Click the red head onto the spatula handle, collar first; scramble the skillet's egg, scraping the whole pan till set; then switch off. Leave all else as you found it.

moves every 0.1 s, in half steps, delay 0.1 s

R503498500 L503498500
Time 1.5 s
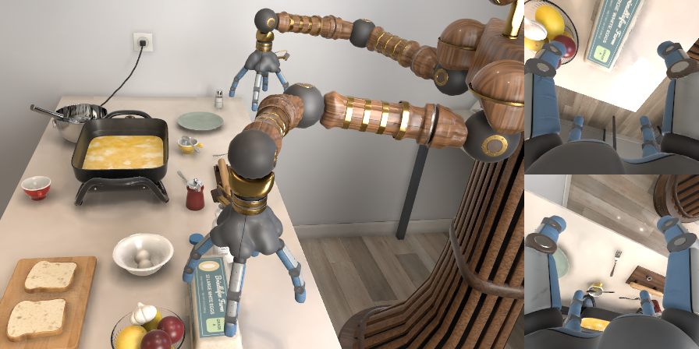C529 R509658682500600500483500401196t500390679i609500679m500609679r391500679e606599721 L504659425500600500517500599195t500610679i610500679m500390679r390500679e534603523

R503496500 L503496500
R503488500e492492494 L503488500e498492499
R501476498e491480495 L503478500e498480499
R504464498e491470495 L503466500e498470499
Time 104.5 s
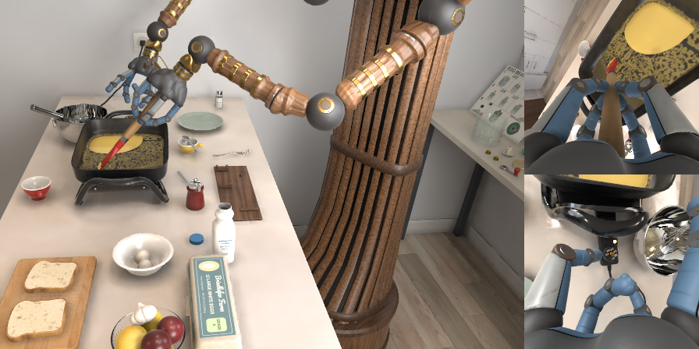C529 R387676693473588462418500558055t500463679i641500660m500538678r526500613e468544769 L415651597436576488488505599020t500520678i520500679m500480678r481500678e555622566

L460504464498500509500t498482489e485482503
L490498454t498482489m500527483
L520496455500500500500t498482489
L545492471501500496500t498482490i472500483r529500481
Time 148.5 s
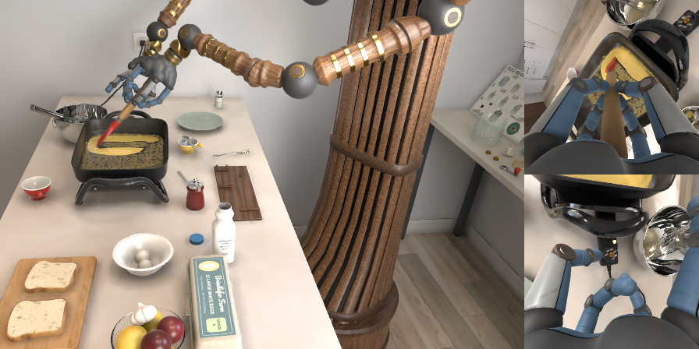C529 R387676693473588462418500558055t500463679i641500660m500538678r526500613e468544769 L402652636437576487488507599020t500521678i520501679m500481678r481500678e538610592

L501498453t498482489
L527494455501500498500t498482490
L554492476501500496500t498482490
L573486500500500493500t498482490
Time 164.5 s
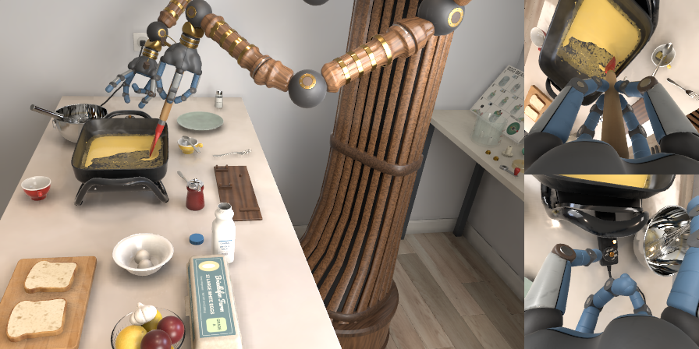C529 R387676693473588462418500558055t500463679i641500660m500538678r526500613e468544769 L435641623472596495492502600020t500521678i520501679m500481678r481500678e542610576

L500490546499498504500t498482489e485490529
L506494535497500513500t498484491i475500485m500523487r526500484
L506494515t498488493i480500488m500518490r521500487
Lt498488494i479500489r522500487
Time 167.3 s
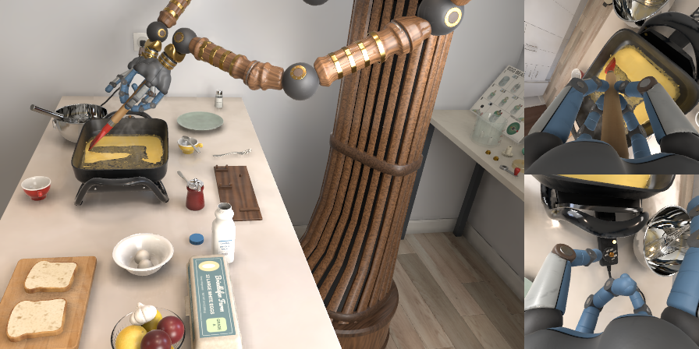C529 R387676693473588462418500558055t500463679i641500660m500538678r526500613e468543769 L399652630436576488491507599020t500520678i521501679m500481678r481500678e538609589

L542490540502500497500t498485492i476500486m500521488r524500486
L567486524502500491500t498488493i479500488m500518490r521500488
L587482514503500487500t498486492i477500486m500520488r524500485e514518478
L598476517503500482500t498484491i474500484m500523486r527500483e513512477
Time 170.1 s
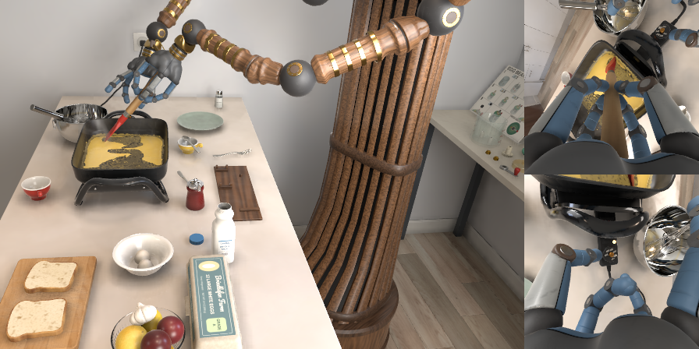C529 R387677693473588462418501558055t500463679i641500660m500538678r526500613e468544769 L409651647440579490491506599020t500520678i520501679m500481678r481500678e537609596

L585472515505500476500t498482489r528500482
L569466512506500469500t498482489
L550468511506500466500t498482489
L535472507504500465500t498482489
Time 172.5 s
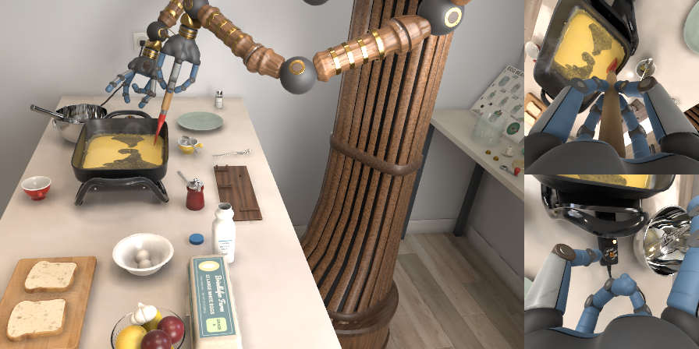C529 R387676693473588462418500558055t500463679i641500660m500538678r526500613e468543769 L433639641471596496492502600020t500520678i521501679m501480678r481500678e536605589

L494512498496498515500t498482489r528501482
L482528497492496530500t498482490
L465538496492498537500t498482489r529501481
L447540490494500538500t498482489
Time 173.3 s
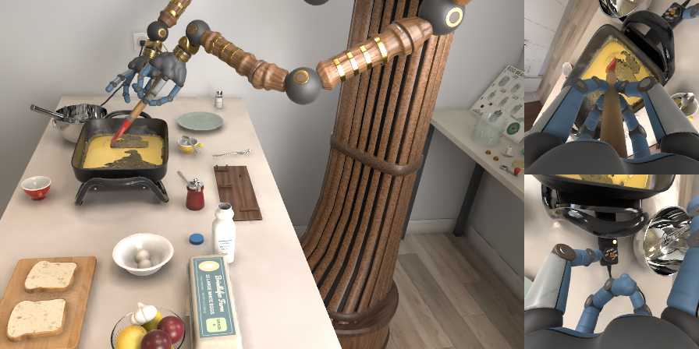C529 R387676693473588462418500558055t500463679i641500660m500538678r526500613e468544769 L410651637440579488489506599020t500520678i521501679m500481678r481500678e540612588

L446506471498502509500t498482489r529500481
L476502456500502507500t498482489
L508498450500500503500t498482489
L533494457501500498500t498482489e514512465
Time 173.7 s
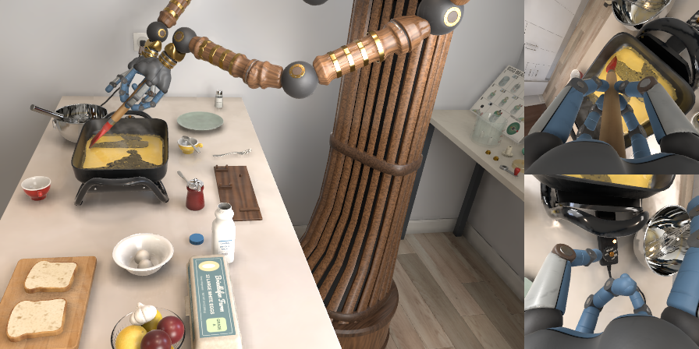C529 R387676693473588462418500558055t500463679i641500660m500538678r526500613e468543768 L400652630436576488489507599020t500520678i521501679m501480678r481500678e538609591

L557490481501500496500t498482490e517516465
L575486504502500491500t498482490e518520473
L590482521502500484500t498482490e517520485
L597474522503500480500t498482489e511512489
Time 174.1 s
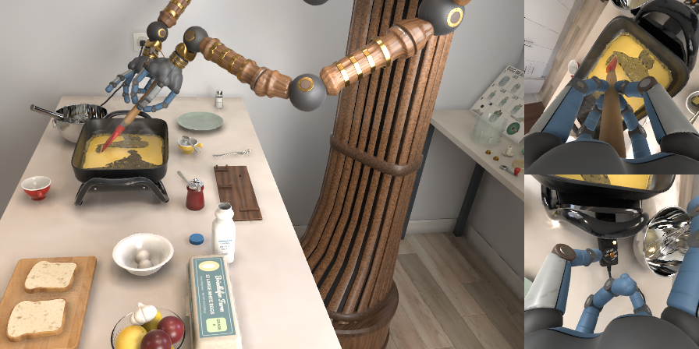C529 R387676693473588462418500558055t500463679i641500660m500538678r526500613e468543769 L413651626439579489489506599020t500520678i521501679m501480678r481500678e543615582

L588468520504500472500t498482490e494490498
L573464513505498464500t498482490m499526484e475466509
L553464510508498460500t498482490e461448521
L535466507508500460500t498482490
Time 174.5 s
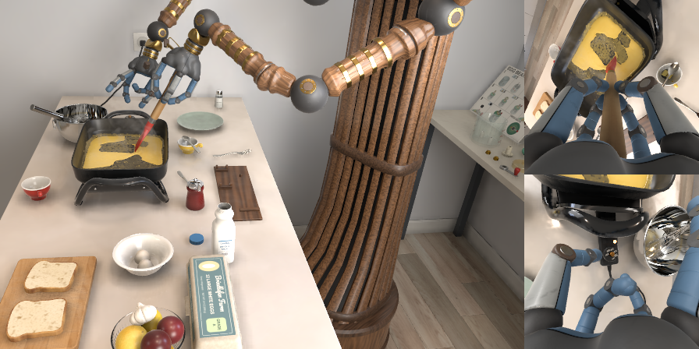C529 R388676693473588462418500558055t500463679i641500660m500538678r526500613e468544769 L431644630457590492490504599020t500520678i521501679m500480678r481500678e544615579

L519472489506500466500t498482489
L510480470505500474500t498482489
L513486457502500491500t498482489
L516494457497500510500t498482490
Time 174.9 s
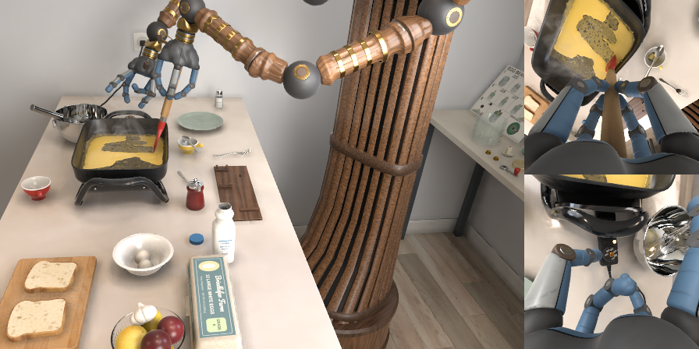C529 R387676693473588462418500558055t500463679i641500660m500538678r526500613e468544769 L435640626476597496491502600020t500520678i521501679m500480678r481500678e538606581

L506512469493500525500t498484491i473499484m499524486r526501484
L485524486493500532500t498487493i478499487m499520489r522501487
L464536495493500535500t498485491i475500485m500522487r526501484e529540489
L445540493492500537500t498483490i472500483m500525485r528501482e524534495
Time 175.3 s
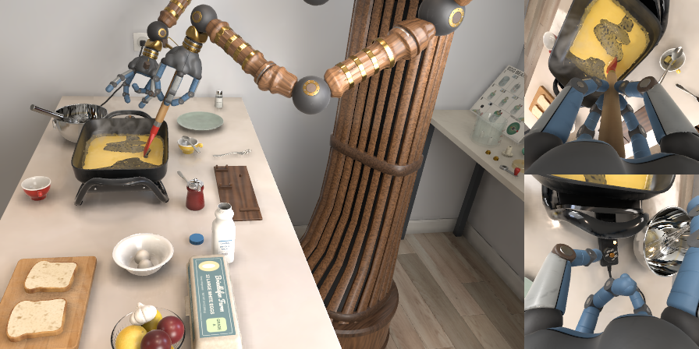C529 R388676693473588462418500558055t500463679i641500660m500538678r526500613e468543769 L433644620458590492490504599020t500520678i521500679m500480678r481500678e545614575

L424536487493500532500t498482489i471500481m500527483r529500480e507514508
L409528483496500525500t498482490i471500482r529500481e488490519
L411520482497500518500t498482490e476476527
L422512480497500513500t498482489e474472528
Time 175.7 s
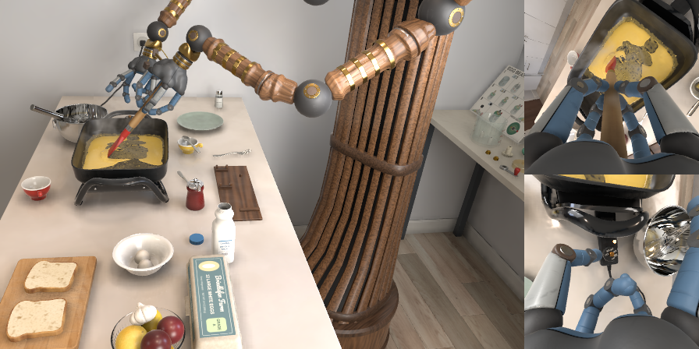C529 R387676693473588462418500558055t500463679i641500660m500538678r526500613e468544769 L414651617441580488489506599020t500520678i520501679m500480678r481500678e547617576

L446506471500500510500t498482489e482478514
L473502459500500507500t498482489e495488496
L505496454t498482489r529501481
L532494459501500498500t498482489
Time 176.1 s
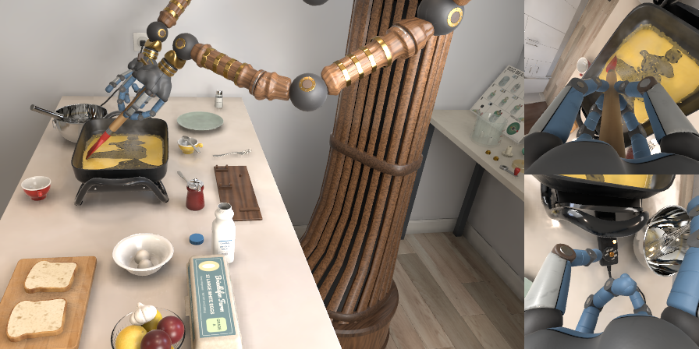C529 R387676693473588462418500558055t500463679i641500660m500538678r526500613e468543769 L403652610436576487488507599020t500520678i521501679m500480678r481500678e544613578

L557490481502500494500t498482489
L576486506502500491500t498482489
L591482519503500487500t498482489e521518479
L597476522503500480500t498482490r528501482e513506483
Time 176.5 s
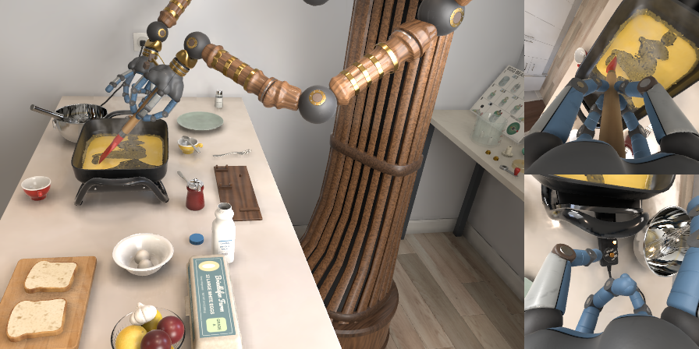C529 R388676693473588462418500558055t500463679i641500660m500538678r526500613e468544769 L417651607439579489489506599020t500520678i521501679m500480678r481500678e550619571

L588468517504500472500t498482489e493486492
L572464515505500464500t498482489e472464504
L551464512508500460500t498482489e456448514
L534464506508500460500t498482489r529501481
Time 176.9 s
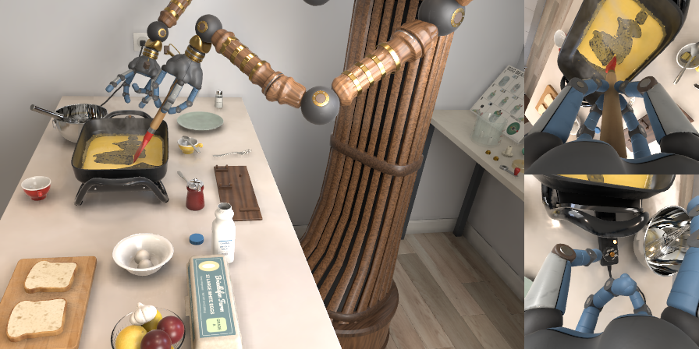C529 R388676693473588462418500558055t500463679i641500660m500538678r526500613e468544769 L435644611457590492490504599020t500520678i520501679m500480678r481500678e551619567

L520472487507500465500t498482489
L510480467505500474500t498482489
L512488459500500493500t498482489
L519492456497498510500t498482490
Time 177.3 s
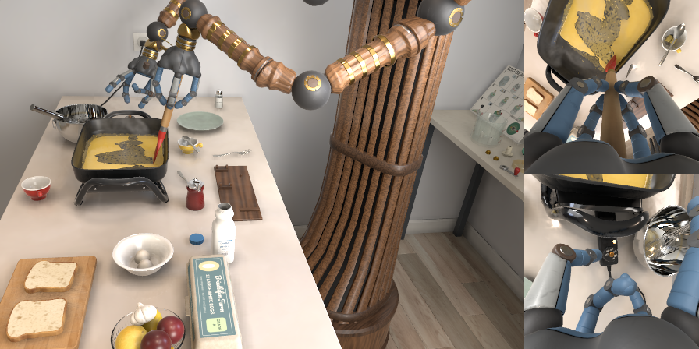C529 R387676693473588462418500558055t500463679i641500660m500538678r526500613e468544769 L438640606477597496491502600020t500520678i521501679m500480678r481500678e544609569

L516494472t498484491i473499484m499524485r526500483
L509494492499500504500t498487493i478499488m499520489r522500487
Lt498485491i475500485m500523486r526501484
Lt498483490i472500483m500526484r528501482
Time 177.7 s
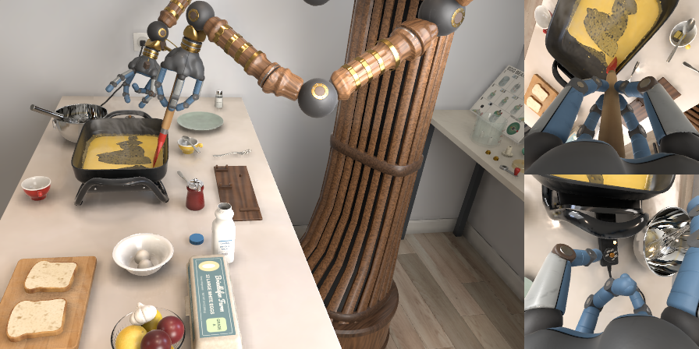C529 R388676693473588462418500558055t500463679i641500660m500538678r526500613e468543769 L441639601471596495491503600021t500520678i521501679m500480678r481500678e548612565

Lt498482489i471500481m500527483r529500480
Lt498482489i471499482r529500481
L506496499t498482489m499527483
Lt498482490r528501482
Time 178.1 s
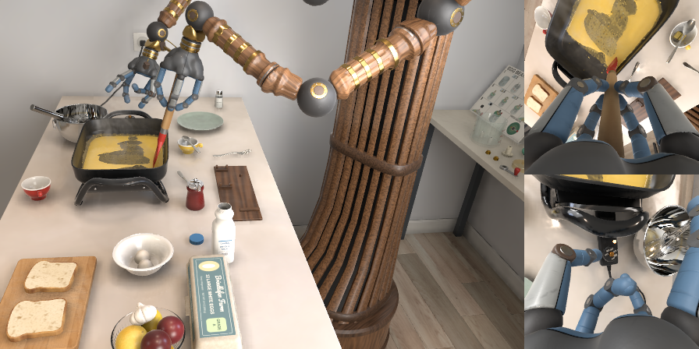C529 R387676693473588462418500558055t500463679i641500660m500538678r526500613e468544769 L440640602471596494491503600020t500520678i521501679m501480678r481500678e548612565

Lt498482490
Lt498482490
Lt498482489
Lt498482489
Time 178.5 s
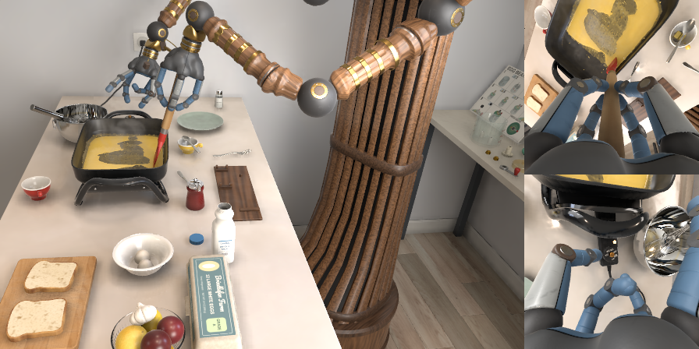C529 R387676693473588462418500558055t500463679i641500660m500538678r526500613e468544769 L440639602471596494490503600020t500520678i521501679m500480678r481500678e548612565

L500504500498500509500t498482490
L490520497495500524500t498482490
L474534495493500532500t498482490e533540490
L455538490492500537500t498482489e531538496
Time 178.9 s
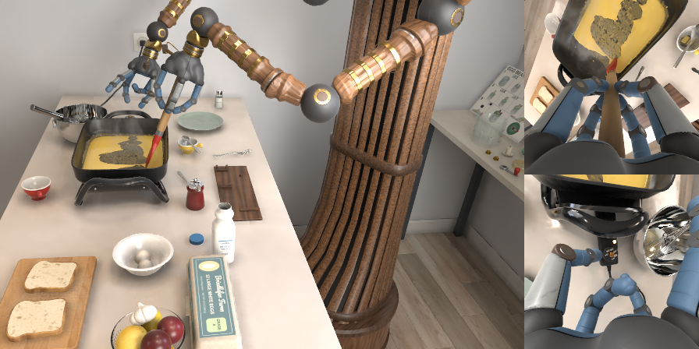C529 R387676693473588462418500558055t500463679i641500660m500538678r526500613e468544769 L437643601461592492490504599020t500520678i521501679m500480678r481500678e551616564

L435538486493500535500t498482489r528500482e518528506
L417534484495502529500t498482489e496506515
L409524483496502522500t498482490i471500482e479486521
L414516484498500516500t498482490e468474526
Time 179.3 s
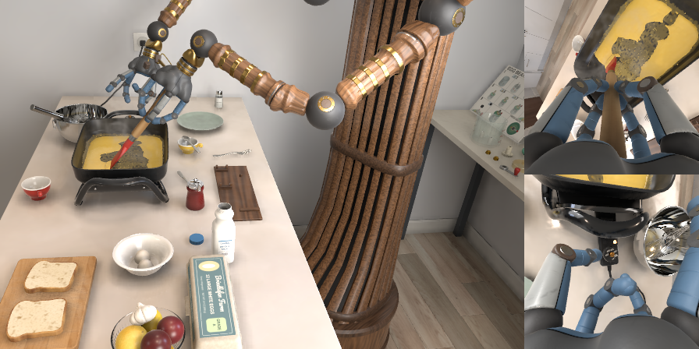C529 R388676693473588462418500558055t500463679i641500660m500538678r526500613e468544769 L420650598441580488489507599020t500520678i521500679m500480678r481500678e555621564

L431510478499500512500t498482489m500527483r529500481e470474520
L460504464500500507500t498482489e484482508
L491500453t498482489e500492490
L520494455t498482490
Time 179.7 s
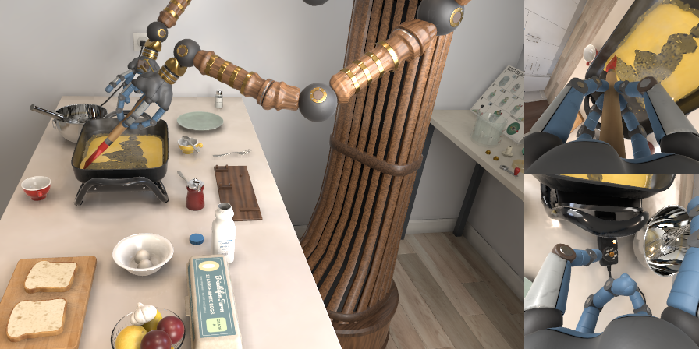C529 R387676693473588462418500558055t500463679i641500660m500538678r526500613e468544769 L407652592436576487489507599020t500520678i521501679m500480678r481500678e550617568

L546492470501500498500t498482490
L568488494500500493500t498482490
L583484513501500488500t498482490
L594478522503500482500t498482490e522510481
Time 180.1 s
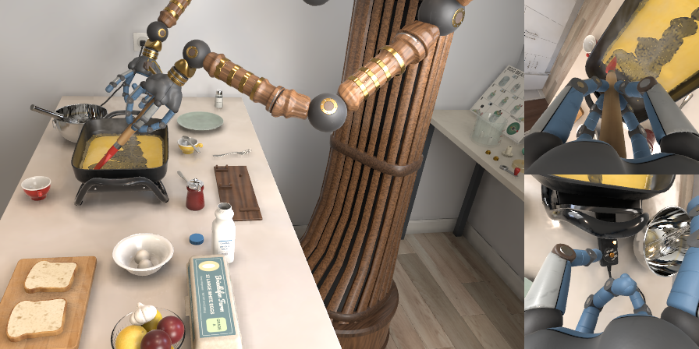C529 R388676693473588462418500558055t500463679i641500660m500538678r526500613e468544769 L418651587438578488489507599020t500520678i521501679m500480678r481500678e556621562

L594472519505500476500t498482489e506494482
L582466515507500468500t498482489r528500482e483472492
L563464513506500462500t498482489e460452502
L543464510506500459500t498482490
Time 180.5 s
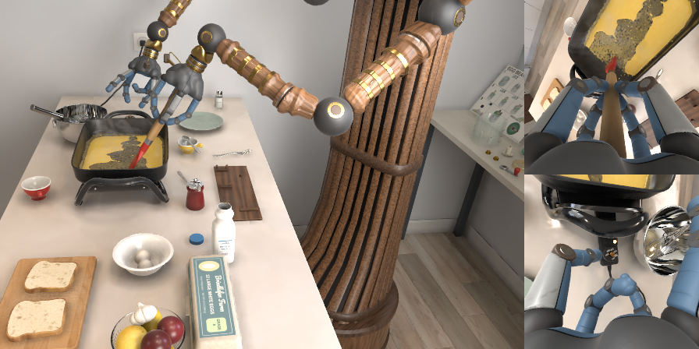C529 R388676693473588462418500558055t500463679i641500660m500538678r526500613e468544769 L437645591454588491490504599020t500520678i521501679m500480678r481500678e560622558

L527470498505500464500t498482490
L516478479505500474500t498482490r529501481
L512488461503498490500t498482489
L511492453500500507500t498482489
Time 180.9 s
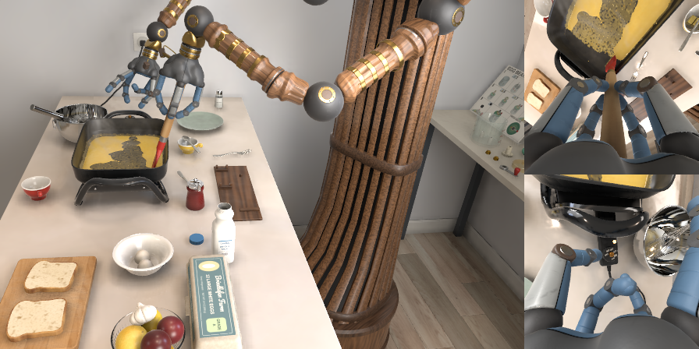C529 R387677693473588462418500558055t500463679i641500660m500538678r526500613e468544769 L442641588473596495491503600020t500520678i521501679m500480678r481500678e552612558

L505502461495500519500t498482489
L491518478495500526500t498482490
L475530493492500530500t498482490e532540497
L458536496493500532500t498482490e528536504
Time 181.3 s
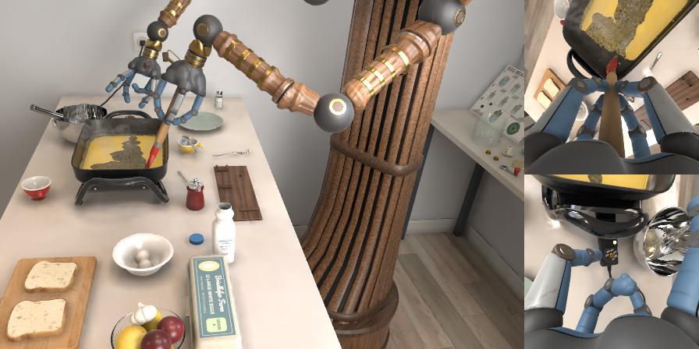C529 R388676693473588462418500558055t500463679i641500660m500538678r526500613e468543769 L441643581459591492490504599020t500520678i521501679m500480678r481500678e559618554

L440534492494500531500t498482489e515526509
L427530487495500526500t498482489r529500481e495508516
L422520483495500519500t498482489e478490519
L427514484497500513500t498482489e469480521
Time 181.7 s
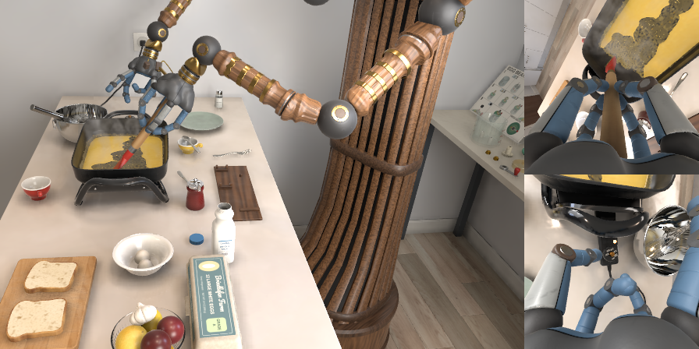C529 R388676693473588462418500558055t500463679i641500660m500538678r526500613e468544769 L425650579442581488489506599020t500520678i521501679m500480678r481500678e563623556

L441508488499500512500t498482489e469478517
L460504492t498482490
L484500498499500504500t498482490
L506502499t498483490r528500483
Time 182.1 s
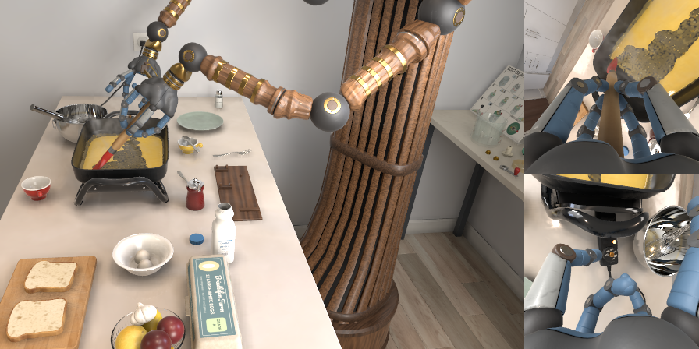C529 R388676693473588462418500558055t500463679i641500660m500538678r526500613e468544769 L414651577437577488489507599020t500520678i521500679m500480678r481500678e557620558

L528500504500500497500t498483490
L551492509502500494500t498484491i473500484m500525485r526500484
L572484515503500490500t498487493i478500487m500521488r523500486
L585478517502500484500t498485491i475500485m500523486r526500484e519510485
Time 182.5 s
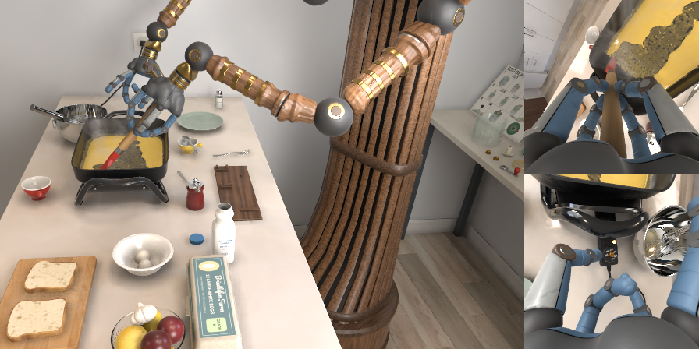C529 R387677693473588462418500558055t500463679i641500660m500538678r526500613e468544769 L421651578439579488489506599020t500520678i520501679m500480678r481500678e560622557

L585472517503500480500t498483490i472499483m500526484r528500482e507494485
L575470514506500472500t498482489i471499482m500527483r529500481e485476491
L557468511506500466500t498482490e467458497
L538470509506500466500t498482490e455448503
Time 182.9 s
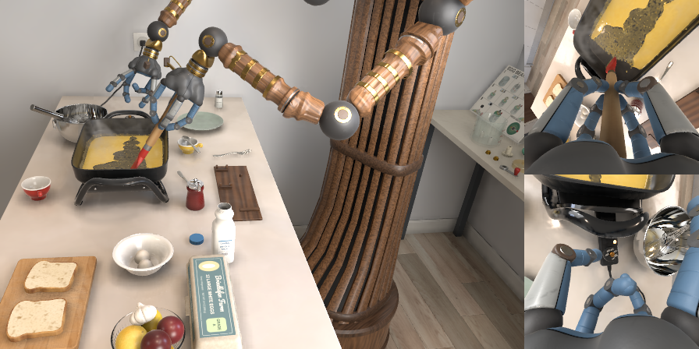C529 R388676693473588462418500558055t500463679i641500660m500538678r526500613e468544769 L439646581453588491490505599020t500520678i520501679m500480678r481500678e564623554

L523474515507500468500t498482490
L510476530505500471500t498482489
L503478542503500480500t498482489
L502484547501500496500t498482489
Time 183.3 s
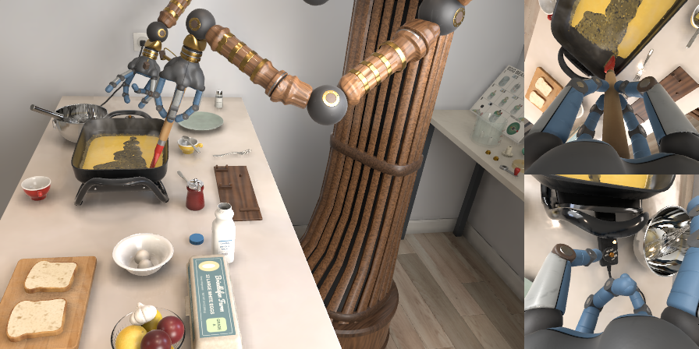C529 R387676693473588462418500558055t500463679i641500660m500538678r526500613e468544769 L443641586473596494491503600020t500520678i520500679m500480678r481500678e555614556

L502490537498500506500t498482489i471500482
L504492518t498487493i478500487m500521488r523500486
Lt498486492i477500486m500522487r524500485
L502498497502500501500t498484491i474500484m500525485r527500483
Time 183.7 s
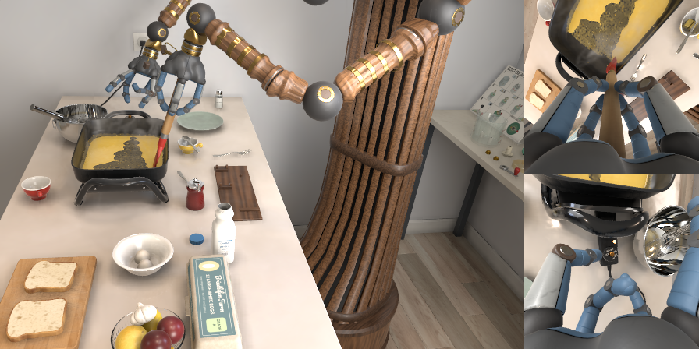C529 R388676693473588462418500558055t500463679i641500660m500538678r526500613e468544769 L442639592471596494491504600020t500520678i521501679m500480678r481500678e552613559

Lt498482489i471500482m500527482r529500480
Lt498482489
Lt498482489m500527483r529500481
Lt498482489r528500482
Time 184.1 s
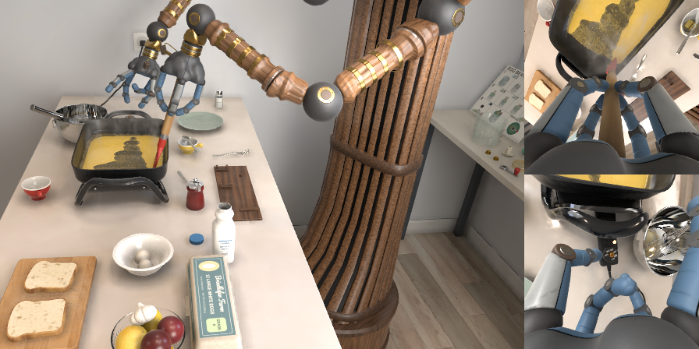C529 R387676693473588462418500558055t500463679i641500660m500538678r526500613e468544769 L442640592471596494491503600020t500520678i521501679m501481678r481500678e552613559

L506496502t498482489
Lt498482489
Lt498482489
L503496500t498482489
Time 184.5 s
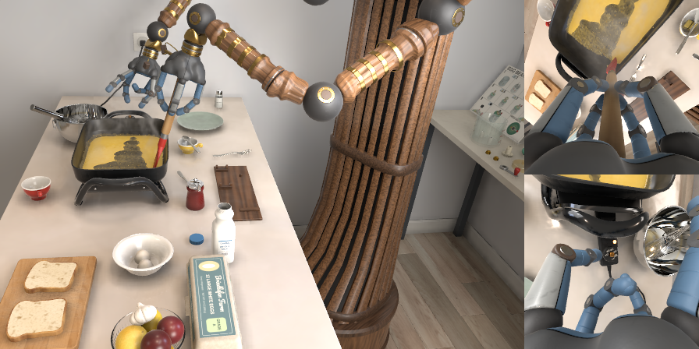C529 R387676693473588462418500558055t500463679i641500660m500538678r526500613e468544769 L442639592471596494491503600020t500520678i521501679m501481678r481500678e552613559

Lt498482489
L502498501500500503500t498482489
L494514498499500514500t498482489
L482530494496500528500t498482489
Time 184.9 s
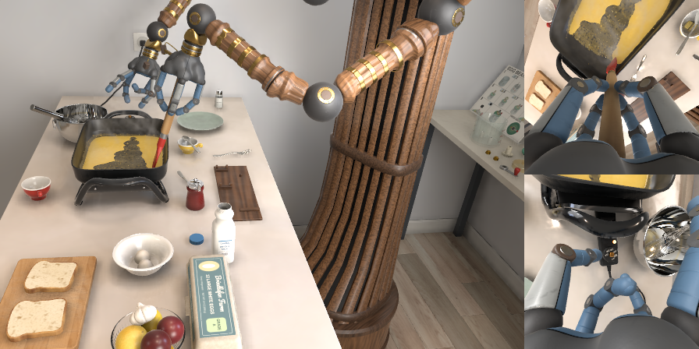C529 R387676693473588462418500558055t500463679i641500660m500538678r526500613e468544769 L441640592469595494491503600020t500520678i521501679m501481678r481500678e552613559

L465538490493500535500t498482489i471499482e535542494
L446538489494500538500t498482489
L425536486493500532500t498482489
L411530482495500524500t498482489
